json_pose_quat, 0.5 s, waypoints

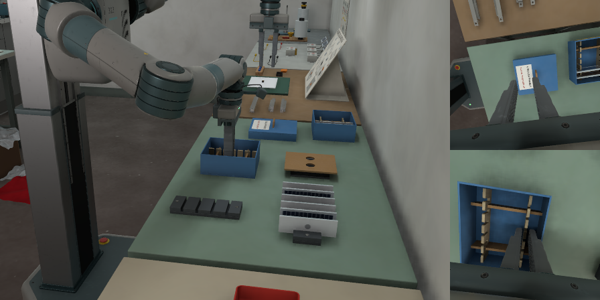R 496 -163 43, 0 0 -100, 0 -100 0, 14. L 566 248 238, 0 -1 -100, 100 0 0, 30. Base. Camera 665 -1353 557, -14 92 -38, 99 16 2
{"right": {"position": [0.496, -0.163, 0.043], "rotation": [0.000, 1.000, -0.001, -0.001], "gripper": 0.014}, "left": {"position": [0.566, 0.248, 0.238], "rotation": [0.002, 0.707, 0.707, -0.003], "gripper": 0.030}, "base": [0.000, 0.000, 0.000]}

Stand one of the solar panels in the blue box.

{"right": {"position": [0.574, -0.210, 0.098]}}
